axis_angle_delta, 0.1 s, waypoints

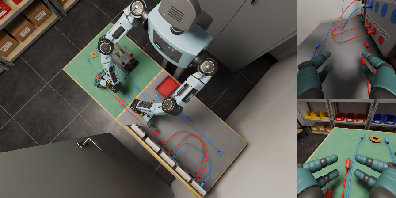R 489 -324 902, 18 -86 -47, -98 -21 0, 32, tips 19 -24 109, 19 24 109, -19 24 109, -19 -24 109. L 433 255 924, -8 88 -46, 99 1 -16, 75, tips 19 45 131, 19 -46 131, -19 -46 131, -19 46 131. Base. Camera 492 212 2213, -11 -10 -99, -68 73 0

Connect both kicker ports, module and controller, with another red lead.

right position: 0.0 -0.1 -0.2; rotation: 0.60 -0.31 0.74 0.3; thumb: 0.0 0.0 0.0; index: 0.0 0.0 0.0; middle: 0.0 0.0 0.0; ring: 0.0 -0.1 -0.1
left position: 0.0 0.1 -0.2; rotation: -0.43 -0.27 -0.86 0.6; gripper: 7.4; thumb: 0.0 -0.1 0.0; index: 0.0 0.0 -0.1; middle: 0.0 0.0 0.0; ring: 0.0 0.0 -0.1
base: 0.0 -0.1 0.0
